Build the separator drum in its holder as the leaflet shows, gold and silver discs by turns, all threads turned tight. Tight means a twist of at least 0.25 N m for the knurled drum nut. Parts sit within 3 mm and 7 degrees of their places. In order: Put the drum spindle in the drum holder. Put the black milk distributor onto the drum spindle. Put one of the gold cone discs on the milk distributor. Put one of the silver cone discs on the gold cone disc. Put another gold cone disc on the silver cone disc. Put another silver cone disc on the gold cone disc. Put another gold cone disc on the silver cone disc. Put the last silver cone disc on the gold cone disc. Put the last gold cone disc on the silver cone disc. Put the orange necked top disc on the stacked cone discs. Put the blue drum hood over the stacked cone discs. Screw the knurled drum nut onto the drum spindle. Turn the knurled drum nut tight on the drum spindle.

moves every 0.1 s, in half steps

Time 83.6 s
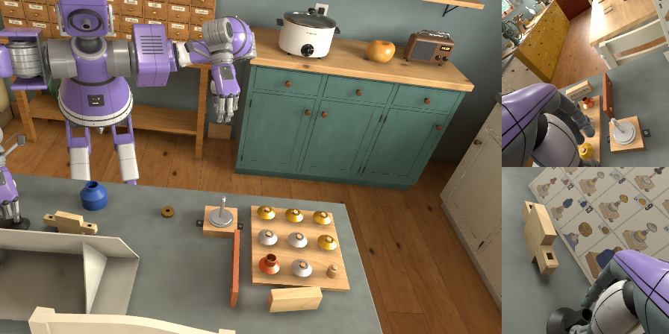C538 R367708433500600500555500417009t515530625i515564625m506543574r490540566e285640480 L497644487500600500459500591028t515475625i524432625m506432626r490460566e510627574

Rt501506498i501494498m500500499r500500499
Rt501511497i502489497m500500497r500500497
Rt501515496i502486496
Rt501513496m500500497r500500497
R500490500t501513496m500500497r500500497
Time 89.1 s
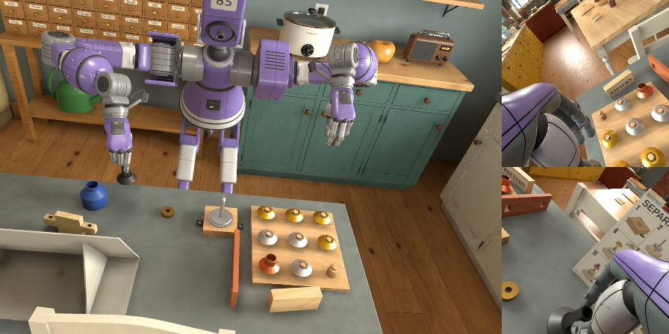C538 R436680462500600500528500404006t515532624i516562625m507545563r490542556e371633534 L576644474500600500488500599028t515475625i524432625m506432626r490460566e613627554

B500508497
B500505498
hold
hold
hold
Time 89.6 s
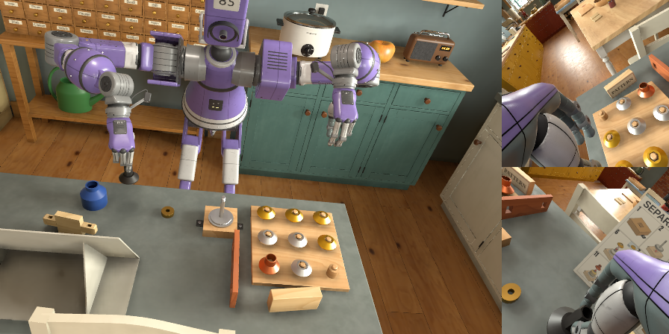C538 R437680462500600500527500404006t515532624i516562625m507545563r490542556e373633535 L577644474500600500488500599028t515475625i524432625m506432626r490460566e615627553

R524496495500498500500
R554490490500494500500
R583484485500490500500
R599482483500490500500
R607482481500488500500e562462424
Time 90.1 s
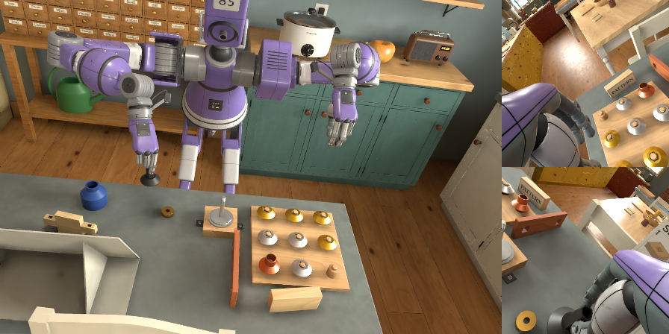C538 R456676459500600500534500406006t515532624i516562625m507545563r490542556e380628523 L577644474500600500488500599028t515475625i524432625m506432626r490460566e615627553

R609484482500488500500e570460428
R607484481500490500500e576466432
R605484481498488498500e576474440
R605486481498488498500
R605490481500488498500
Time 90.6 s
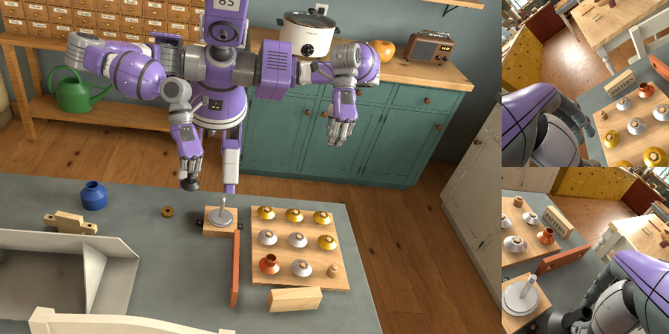C538 R485672453500600500544500410006t515532624i516562625m507545563r490542556e401619505 L577644474500600500488500599028t515475625i524432625m506432626r490460566e615627553

R609494480500488500500
R601498481498490500500
R576506486498492498500
R546514491498494498500e540500485
R522510497e518498495
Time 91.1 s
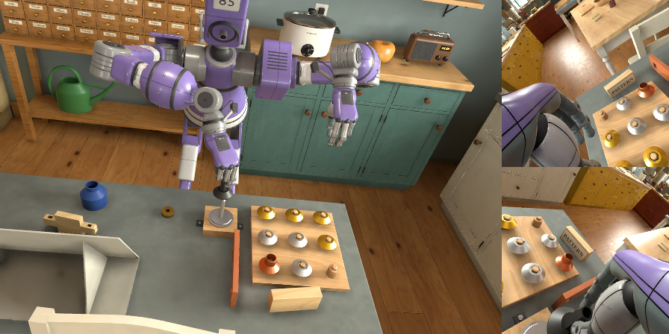C538 R506674450500600500551500414006t515532624i516562625m507545563r490542556e421619495 L577644474500600500488500599028t515475625i524432625m506432626r490460566e615627553

hold
R500500500
hold
R500502500
R500512504500504500500
R500522508502506500500
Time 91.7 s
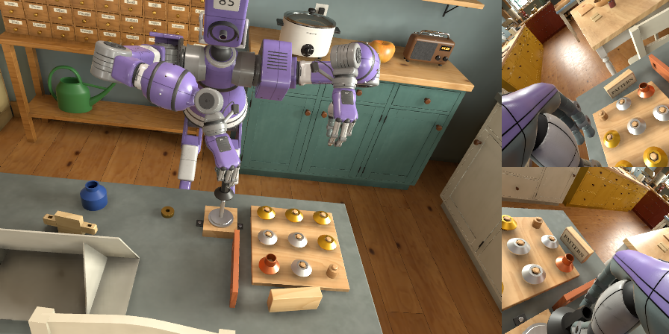C538 R506675450500600500550500414006t515532624i516562625m507545563r490542556e422619495 L577644474500600500488500599028t515475625i524432625m506432626r490460566e615627553

R500524506
R500522502
R500526500
R500536500
R500550502
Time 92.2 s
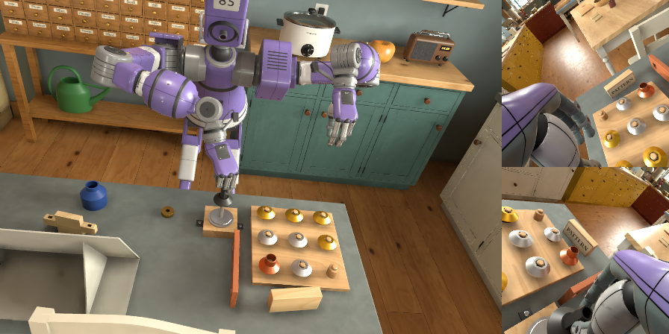C538 R506682451500600500549500413006t515532624i516562625m507545563r490542556e422622493 L577644474500600500488500599028t515475625i524432625m506432626r490460566e615627553

R500560502
R500562500
R500558500
R500540500
R500524500
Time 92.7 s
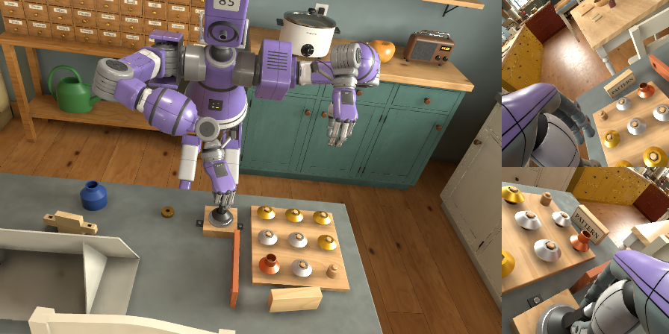C538 R506697451500600501549501413006t515532624i516562625m507545563r490542556e423631491 L577644474500600500488500599028t515475625i524432625m506432626r490460566e615627553

hold
hold
hold
Rt501506498i501493498 L488518496t500504500i500496500m500496500
Rt500501500i500499500 L472540491500502500500t500510500i500490500m500490500
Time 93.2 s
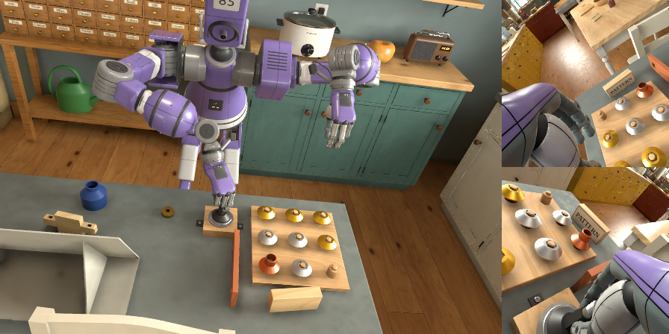C538 R506698451500600501549500413007t515532624i516562625m507545563r490542556e423631491 L575647473500600500488500599032t515477625i524429625m506429626r490460566e615627553

Rt500499500i500501500 L458562485500504500500t500515500i500485500m500485500
R500498500t500499500i500502500 L451574482t500515500i500485500m500485500
R500476500t500498500i500502500e502478504 L445584482500504500500
R498450500t500498500i500503500 L445584480498504500500
R484426503498504500500t500491500i500508500m500500502r500499504 L447582482498504502500
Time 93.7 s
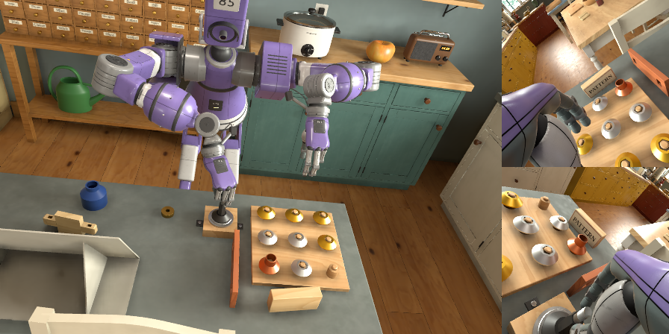C538 R505691451500600500549500413012t515529624i516566625m507545563r490542557e422627492 L562668468501600500492500600065t515493625i524413626m506413626r490460566e614627547

R466416507500506500500m500500506r500499505 L445582482498504502500
R442422512500510500500r500498506 L445582482498504500500e480502447
R419436515500514500500i500502500m500500506r500499505 L443582480500504500500e478506441
R407444517500516500500t500499500m500499505r500499504 L443582480500504502500e474510439
R403448517502516500500m500499504r500500503 L449578482498504500500e474512443
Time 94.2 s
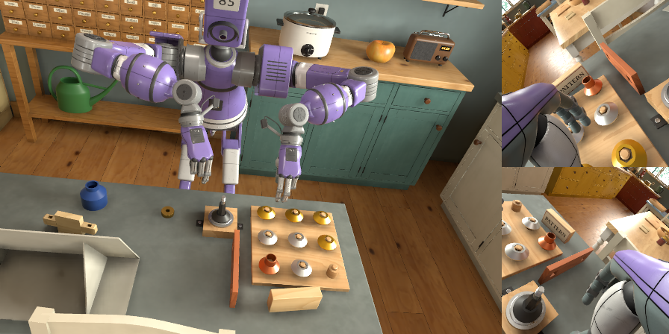C538 R486672455501600499538499408023t515521624i515573625m507544572r490540565e407618502 L546690463500600500496500600066t515494625i524413626m506413626r490460566e608628532

R405452519502516502500 L462558487
R405452519502518502500m499500501 L474540491
R405454519500518502500e436512552 L488518496
R401454519500516500500m500500501e436524554
R401458519502516500500e440528554
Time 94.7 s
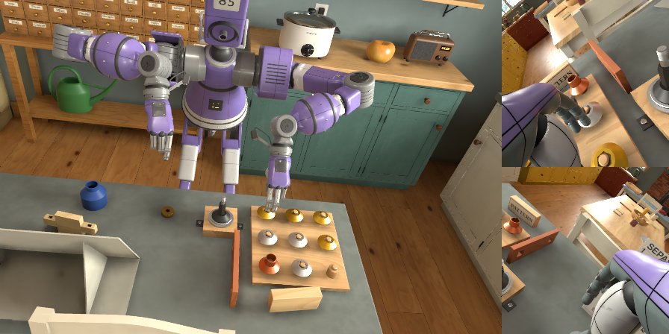C538 R460660460501600500523499403023t515521624i516573625m506544574r490540566e388619517 L542697461500600499496501600066t515494625i524413626m506413626r490460566e604630524

R401458519502518502500e450524552
R399458519502518502500e454530551 L500500500
R401460517500518502500
R399462517500518502500
R397462519500518500500e470526549
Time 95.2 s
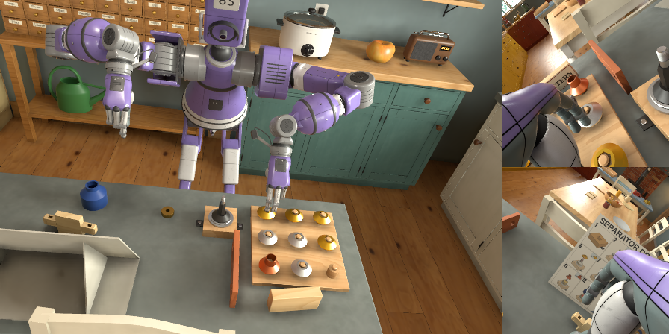C538 R433648465500600499506499400023t515521624i516573625m506544574r490540566e376626531 L541697461500600499496501600066t515494625i524413626m506413626r490460566e604630524

R399466519502518500500
R403472519502516502500
R426484514500512502500
R454498509500510502500
R476504503
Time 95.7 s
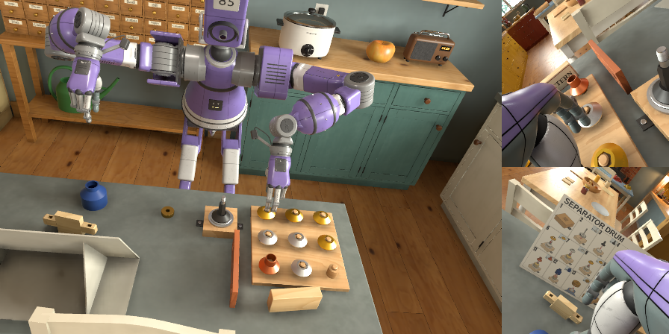C538 R413644469500600500494500400023t515521624i516573625m506544574r490540566e370632542 L541697461500600499496501600066t515494625i524413626m506413626r490460566e604630524

hold
hold
hold
R500500500
L500504500500502500500
L500520500500504500500
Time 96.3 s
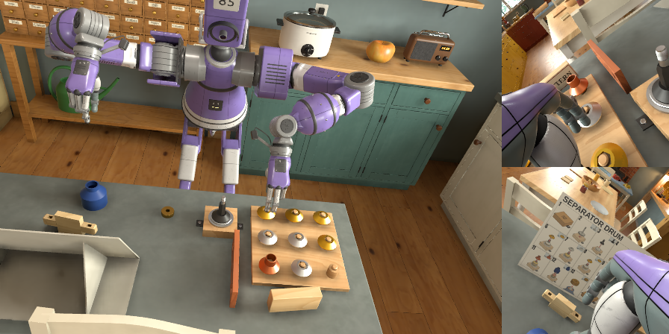C538 R413644469500600500494500400023t515521624i516573625m506544574r490540566e370632543 L541698461500600499497501600066t515494625i524413626m506413626r490460566e604630524

L500536500500506502500
L500548500500506502500
L500552502502506500500
L500544502
L500530500
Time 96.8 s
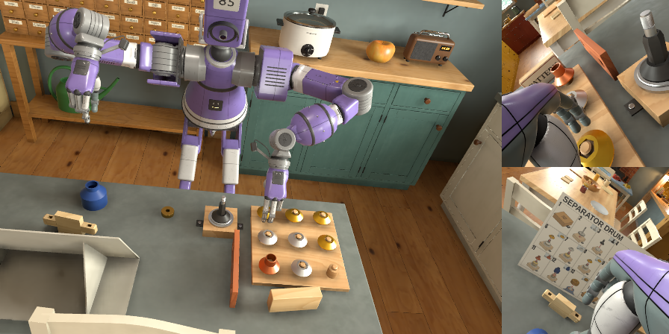C538 R413644469500600500494500400023t515521624i516573625m506544574r490540566e370632543 L541710462500600500502500600066t515494625i524413626m506413626r490460566e603635523

L500516500
hold
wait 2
Lt500497500i500505500m500505500
hold
Lm500505500
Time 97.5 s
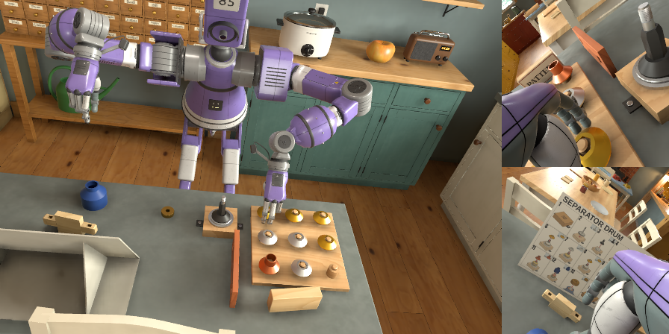C538 R413644469500600500494500400023t515521624i516573625m506544574r490540566e370632543 L541711462500600500502500600060t515492625i524416626m506416626r490460566e603636522

Lt500497500i500504500m500504500
hold
Lt500497500
Lt500497500
Lt500501500m500502500
Lt500499500i499502500m500503499r500500499
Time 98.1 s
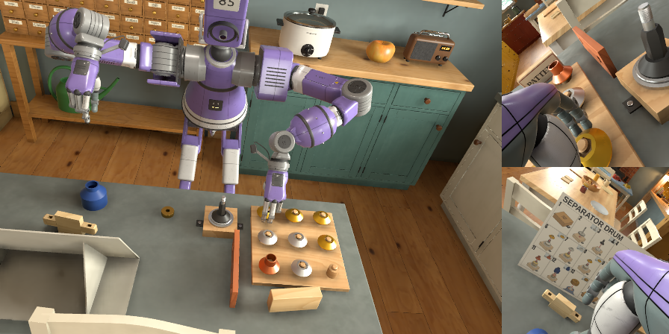C538 R413644469500600500494500400023t515521624i516573625m506544574r490540566e370632543 L541711462500600500502500600055t515490625i524420626m506420626r490460566e603636522

Lr500500498
L500490500t500497499r500500497
L500474500
L498456500498502500500
L494442498500504500500e506480512
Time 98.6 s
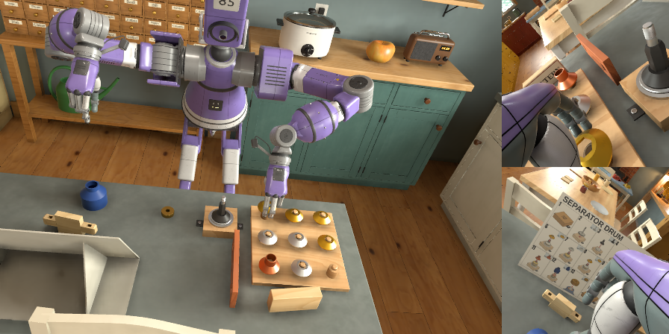C538 R413644469500600500494500400023t515521624i516573625m506544574r490540566e370632543 L541704462500600499503501600053t515489624i523421626m506421625r490460563e604633524

L480432493500512500500r500499499
L460428487500524500500
L447432482500532500500
L443446482500534500500
L441458482500534500500
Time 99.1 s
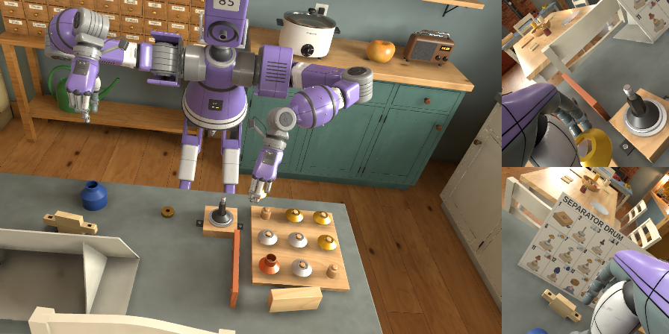C538 R413644469500600500494500400023t515521624i516573625m506544574r490540566e370632543 L529687458500600499527501596053t515489624i523421626m506421625r490459562e600624521

L441466482500536500500
L441472482500536500500e471492471
L441478482500536502500e471496471
L442486484500534502500e469496471
L443490482500534500500e465502467
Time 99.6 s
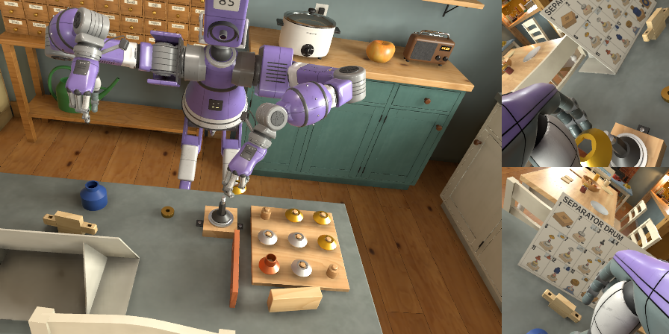C538 R413644469500600500494500400023t515521624i516573625m506544574r490540566e370632543 L513681453500600499558501582053t515489624i523421626m506421625r490459562e591621513

L452502484500528500500e469506471
L468512489500520500500
L482514495500512500500
hold
hold
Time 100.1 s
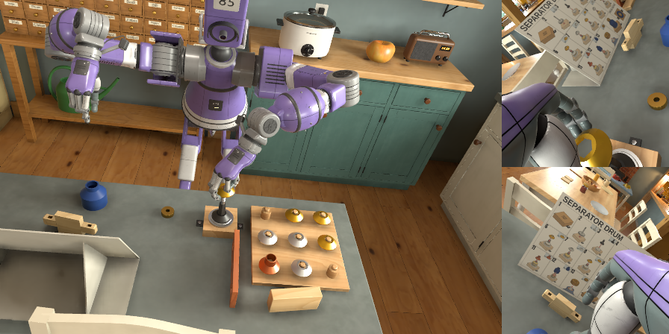C538 R413644469500600500494500400023t515521624i516573625m506544574r490540566e370632542 L506683451500600500568500573053t515489624i523421626m506421625r490459562e585623508

hold
L500524498
L498548496
L498562496
L500562498
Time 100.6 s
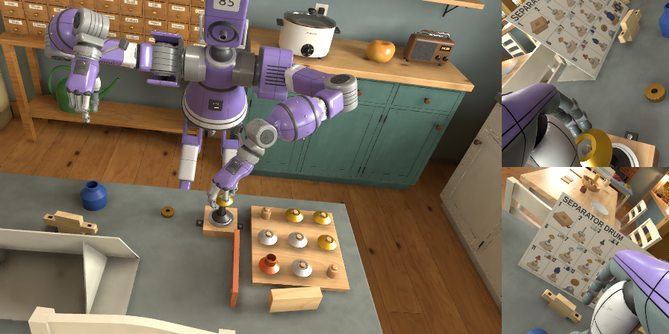C538 R413644469500600500494500400023t515521624i516573625m506544574r490540566e370632542 L506693450500600500568500573053t515489624i523421626m506421625r490459562e585626506

L500548500
L500532502
L500530502e502520496
L500532500
L500536498
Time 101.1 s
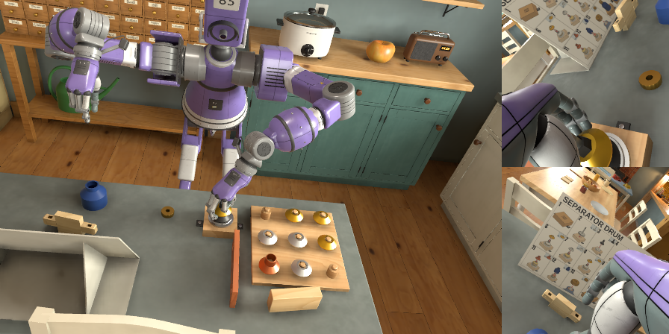C538 R413644469500600500494500400023t515521624i516573625m506544574r490540566e370632543 L506703450500600500568500573053t515489624i523421626m506421625r490459562e584631505

L500536500500502500500
L500522500
hold
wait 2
Lt500499500i500501500m500501500
Lt499500500i500501500m500501500
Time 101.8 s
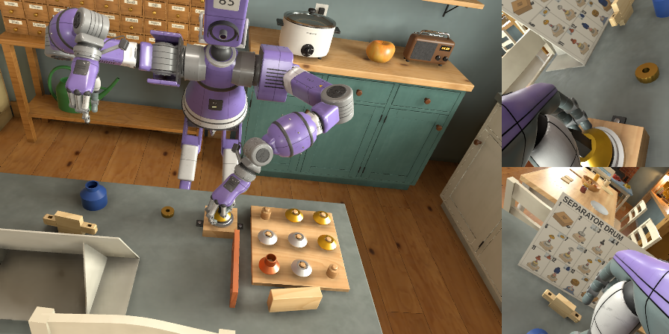C538 R413644469500600500494500400023t515521624i516573625m506544574r490540566e370632543 L506707450500600500569500573054t515489624i523421626m506421625r490459562e584634504

Lt500501500i500499500m500499500
Lt500502500i500498500m500498500
Lt500502500i500497500m500497500
Lt500503500i500496500m500496500
Lt500504500i500494500m500493500r500501502
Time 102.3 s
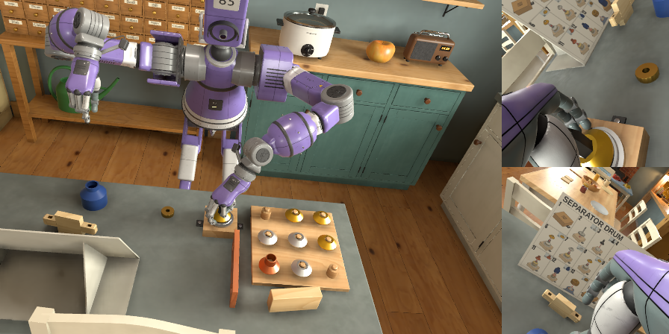C538 R413644469500600500494500400023t515521624i516573625m506544574r490540566e370632543 L506707450500600500569500573061t515493624i523417626m506417625r490459562e584634504

Lt500502500m500495500r500501503
hold
Lr500500502
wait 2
L500488500
L500468500
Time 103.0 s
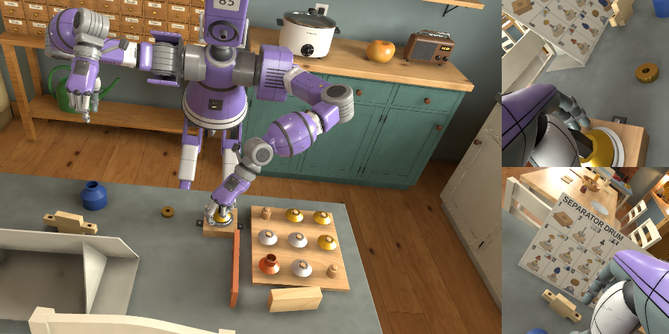C538 R413644469500600500494500400023t515521624i516573625m506544574r490540566e370632543 L506707450500600500569500573066t515494624i523413626m506413625r490460566e584633504

L500442500
L500418500e508464514
L508412496e513468518
L524424491
L549456482
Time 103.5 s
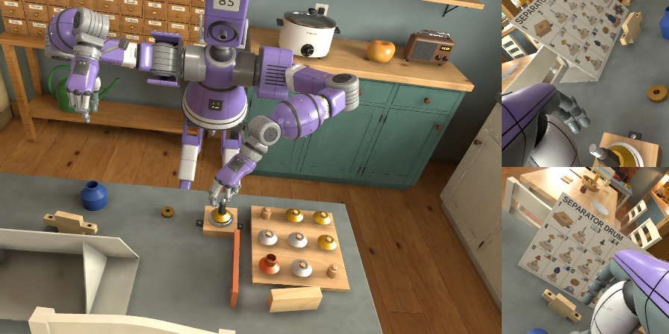C538 R413644469500600500494500400023t515521624i516573625m506544574r490540566e370632543 L508687450500600499569501573066t515494624i523413626m506413625r490460566e586625508

L573494472
L585524467500498500500
L587536465
L583538467
L583538469
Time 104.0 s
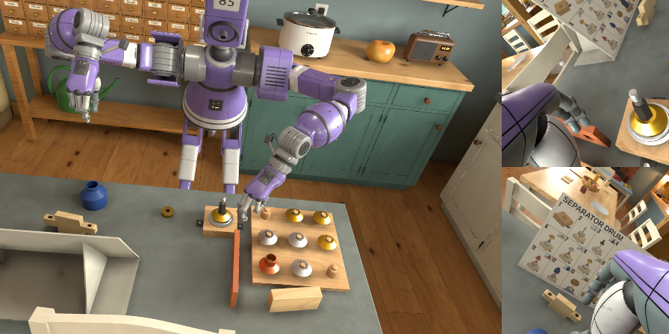C538 R413644469500600500494500400023t515521624i516573625m506544574r490540566e370632543 L530691441500600500568500573066t515494624i523413626m506413625r490460566e595631514

L569534474498500500500
L547526481
L526514489500500500500
L512506494
hold
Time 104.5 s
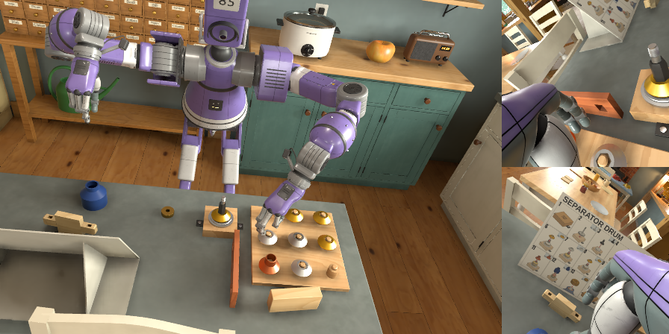C538 R413644469500600500494500400023t515521624i516573625m506544574r490540566e370632543 L542697437499600499568501573066t515494624i523413626m506413625r490460566e597636515

hold
hold
L500518500
L500538498
L502550498
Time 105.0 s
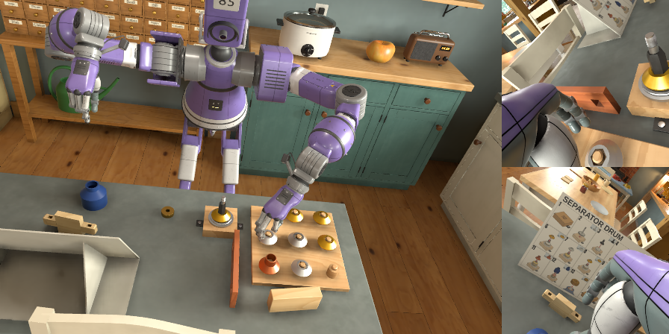C538 R413644469500600500494500400023t515521624i516573625m506544574r490540566e370632543 L542702436499600499568501573066t515494624i523413626m506413625r490460566e597637515

L502550498e500528498
L500544500
L500532500
L500516500
hold
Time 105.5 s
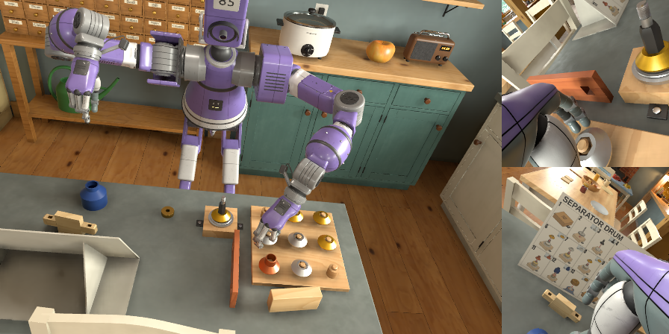C538 R413644469500600500494500400023t515521624i516573625m506544574r490540566e370632543 L542711436500600499568501573066t515494624i523413626m506413625r490460566e597642514

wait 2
Lt500494501i500504500m500505500
hold
Lt500494500i500504500m500505500
Li500504500m500504500
Lt500497500i500504500
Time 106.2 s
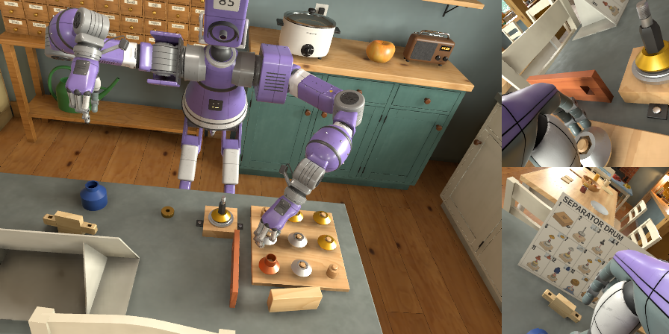C538 R413644469500600500494500400023t515521624i516573625m506544574r490540566e370632543 L542711436499600499568501573054t515488624i523418626m506419625r490460566e597642514

Lt500499500i500501500r500500499
L500490500r500500498
L500474500t500497500i500501500
L498458500r500500498
L494448502
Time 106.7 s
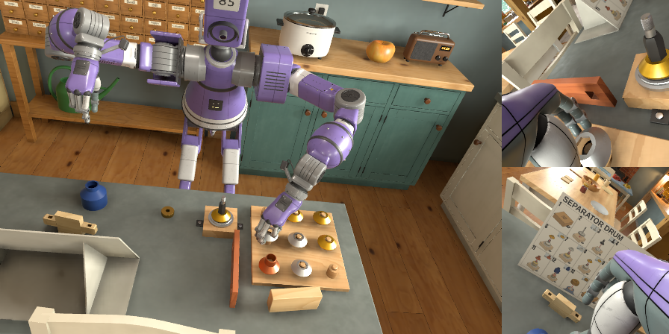C538 R413644469500600500494500400023t515521624i516573625m506544574r490540566e370632543 L542706436499600499568501573053t515488625i524419626m506420626r490460564e597640514

L482440507500504500500m500502500
L464428515500510500500
L447430522500514500500
L433438528500516500500
L425450530502518500500
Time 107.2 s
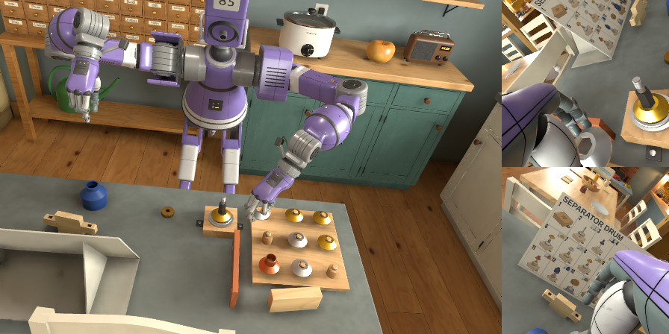C538 R413644469500600500494500400023t515521624i516573625m506544574r490540566e370632543 L531688441499600499575501566053t515488625i524419626m506420626r490460563e595631514

L419456531502520500500
L419468533500522500500e471486477
L417480535500522500500e469492475
L429494530502518500500e471496477
L453510519502512500500
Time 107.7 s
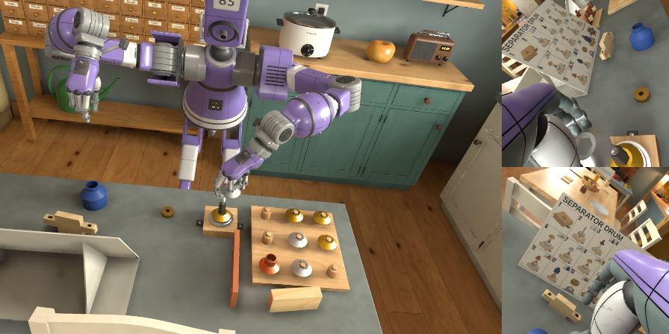C538 R413644469500600500494500400023t515521624i516573625m506544574r490540566e370632543 L509681450500600500586500551053t515488625i524419626m506420626r490460563e587627508

L478514509
L492508504
hold
hold
L500522498
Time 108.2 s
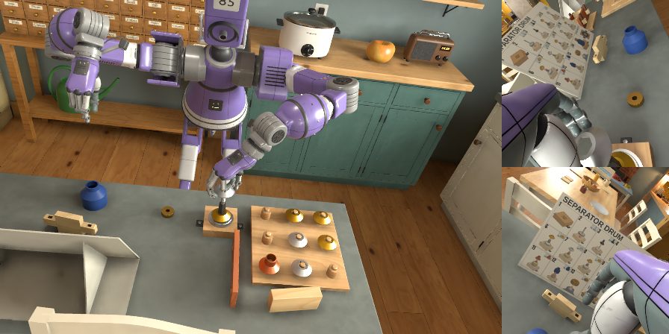C538 R413644469500600500494500400023t515521624i516573625m506544574r490540566e370632542 L506683451500600500587500549053t515488625i524419626m506420626r490460563e586628507

L500546498
L500562498
L500562500
L500550500
L500534500
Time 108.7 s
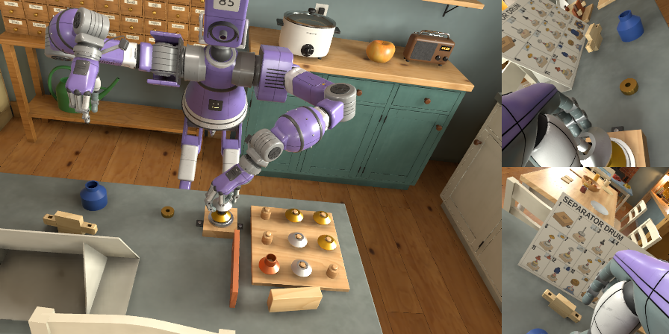C538 R413644469500600500494500400023t515521624i516573625m506544574r490540566e370632542 L506697451500600500587500549053t515488625i524419626m506420626r490460563e585633505

L500526500
L500528500
L500532500
L500534500
L500522500
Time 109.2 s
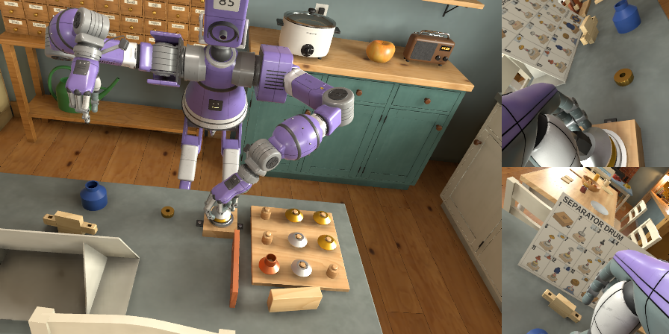C538 R413644469500600500494500400023t515521624i516573625m506544574r490540566e370632542 L506704451500600500587500549053t515488625i524419626m506420626r490460563e585637504

L500506500
L500500500
hold
hold
Lt500499500m500501500
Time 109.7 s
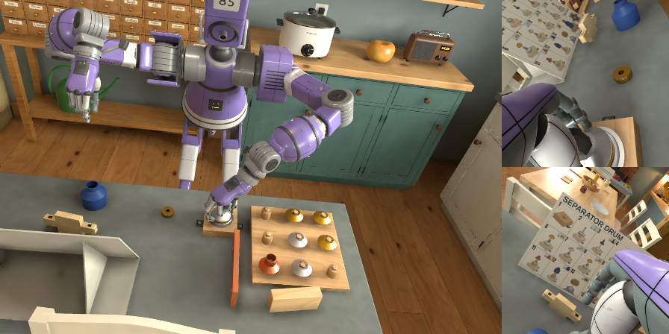C538 R413644469500600500494500400023t515521624i516573625m506544574r490540566e370632542 L506706451500600500587500549053t515488625i524419626m506420626r490460563e585637504

Lt500501500i500499500m500499500
Lt500502500i500498500m500498500
Lt500502500i500497500m500497500
Lt500503500i500497500m500497500
Lt500504500i500495500m500494500r500500501
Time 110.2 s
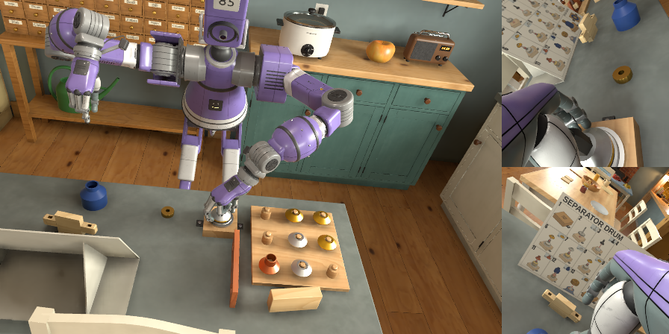C538 R413644469500600500494500400023t515521624i516573625m506544574r490540566e370632542 L506706451500600500587500549058t515490625i524416626m506417626r490460563e585637504

Lr500500502
hold
Lr500500502
hold
hold
L500496500
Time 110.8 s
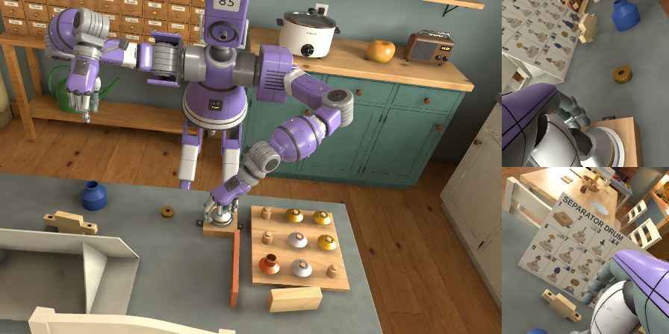C538 R413644469500600500494500400023t515521624i516573625m506544574r490540566e370632542 L506706451500600500587500549066t515494625i524413626m506412626r490460566e585637504

L500478500
L500454500e506486506
L500428500
L502412500
L514410504
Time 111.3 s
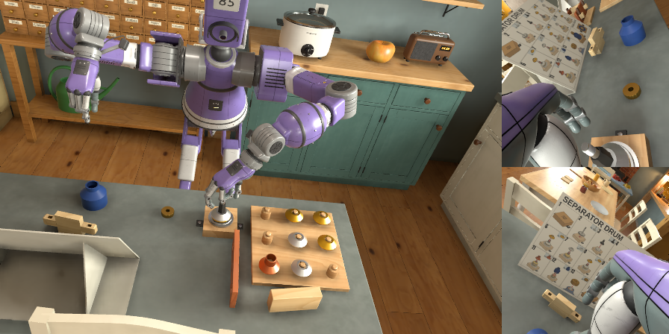C538 R413644469500600500494500400023t515521624i516573625m506544574r490540566e370632542 L507689451500600500587501549066t515494625i524413626m506412626r490460566e586631506

L532420507
L560452512500496500500
L586484515500494500500
L597510517500494500500
L595522517500494500500e556528556
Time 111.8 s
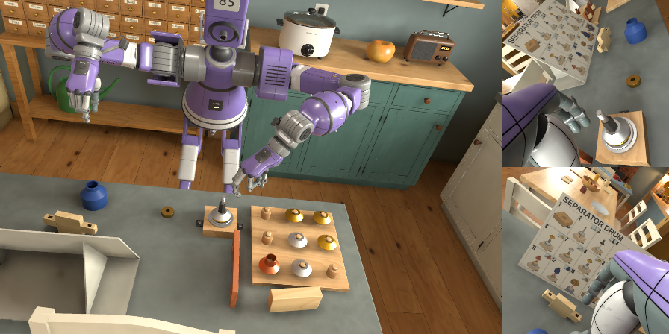C538 R413644469500600500494500400023t515521624i516573625m506544574r490540566e370632542 L527682455499600499585501553066t515494625i524413626m506412626r490460566e598629517

L593530519500494500500e552532558
L591534517500494500500e544528555
L591534517502494500500e540528557
L591538517502494500500e534530553
L586538517500496500500
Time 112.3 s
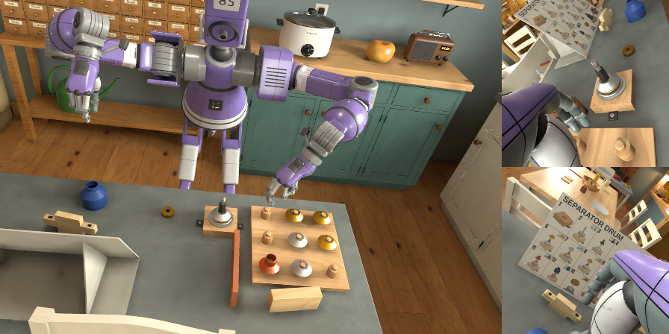C538 R413644469500600500494500400023t515521624i516573625m506544574r490540566e370632543 L552691459499600499582501558066t515494625i524413626m506412626r490460566e610637533

L582536515500496500500
L564530512500496498500
L542520507500496498500
L520510503
L506504500
